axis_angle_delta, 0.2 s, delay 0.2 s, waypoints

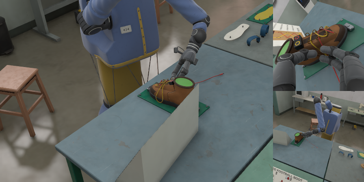R 735 -84 886, 32 -75 -58, -75 16 -64, 6, tips 0 -15 158, 15 14 160, -15 14 160. Base. Camera 1942 -880 1911, -73 35 -59, 49 87 -9

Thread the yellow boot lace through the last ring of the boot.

position: 0.1 -0.2 0.0; rotation: 0.42 -0.68 -0.60 0.2; gripper: 0.6; thumb: 0.0 0.0 0.0; index: 0.0 0.0 0.0; middle: 0.0 0.0 0.0
base: 0.0 0.0 0.0
